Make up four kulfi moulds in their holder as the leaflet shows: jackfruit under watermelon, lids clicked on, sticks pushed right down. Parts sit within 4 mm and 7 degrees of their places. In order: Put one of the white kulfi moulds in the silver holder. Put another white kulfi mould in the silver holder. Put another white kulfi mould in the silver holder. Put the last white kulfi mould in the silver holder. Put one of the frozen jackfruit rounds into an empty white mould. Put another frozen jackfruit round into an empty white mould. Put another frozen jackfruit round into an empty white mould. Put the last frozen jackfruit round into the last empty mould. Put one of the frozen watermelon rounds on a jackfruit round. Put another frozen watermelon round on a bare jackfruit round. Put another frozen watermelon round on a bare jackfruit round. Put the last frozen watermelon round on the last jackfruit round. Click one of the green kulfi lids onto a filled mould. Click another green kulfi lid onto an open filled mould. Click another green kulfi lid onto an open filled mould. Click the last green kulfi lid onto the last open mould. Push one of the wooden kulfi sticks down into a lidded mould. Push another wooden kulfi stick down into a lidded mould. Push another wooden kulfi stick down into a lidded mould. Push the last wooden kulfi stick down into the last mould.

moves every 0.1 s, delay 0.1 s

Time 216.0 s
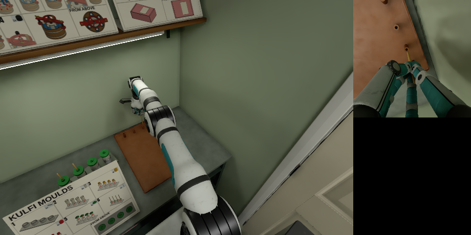C544 R438687458492599512567496575002t500492647i507498651m505508648r494507649l491498649e484609359

R501490499
hold
hold
hold
R497495493t500504498m496495496r504494497l507502497
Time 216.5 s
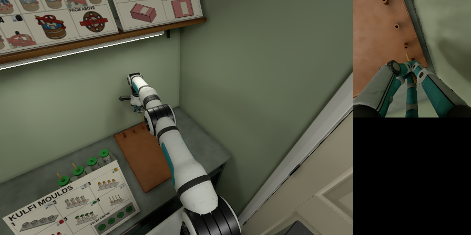C544 R438683458493599512567496575002t500492647i507498651m505508648r494507648l491498648e485607358

R492491486500499500500
R485484476500498501500
R480480467500498501500
R474478460500498501500
R472481457500497501500
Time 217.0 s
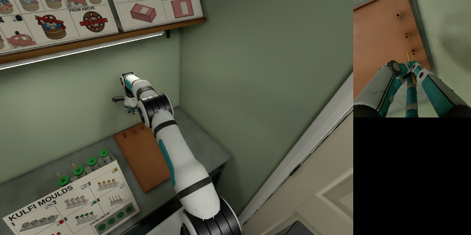C544 R430677447491599512565496576002t500492647i507498651m505508647r494507649l491498648e482591353

R471486455500497501500
R470490455499497502500
R470493455499497502500
R470495455t499504498i489502495
R470497454500498501500
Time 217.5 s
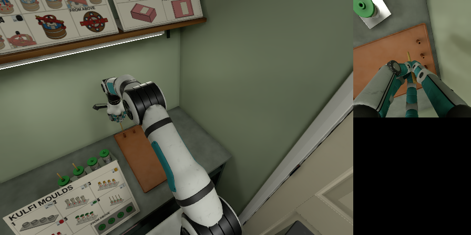C544 R412671420488599512560498580002t500492647i507498651m505508647r494507649l491498648e476571337

R470499454500497502500
R470499455500497502500
R470500455499497502500
R470501455499497501500
R471502455500497501500
